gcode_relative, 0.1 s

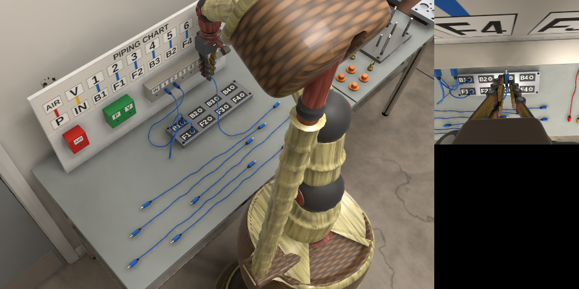R 664 -44 162, 0 0 -100, 24 -97 0, 12. Base. Camera -272 497 1287, 48 -30 -83, -50 -86 2

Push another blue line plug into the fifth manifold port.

G91 G1 X1.1 Y0.5 Z0.3 A0.0 B0.0 C0.0 S0.0
